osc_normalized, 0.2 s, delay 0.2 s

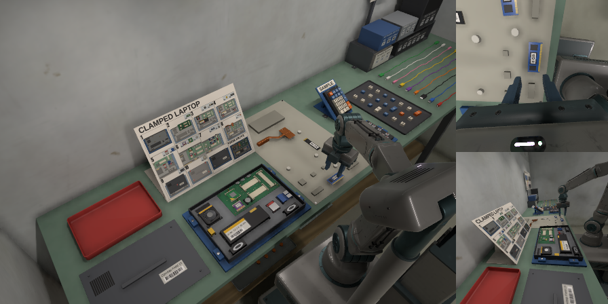R 289 -131 76, 0 0 -100, -98 -19 0, 39. Base. Camera -131 597 986, 58 -37 -73, -56 -83 -2

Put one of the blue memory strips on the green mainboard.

[-0.003, -0.040, -0.076, 0.003, 0.001, -0.040, 0.29, 0.000, 0.000, 0.000]
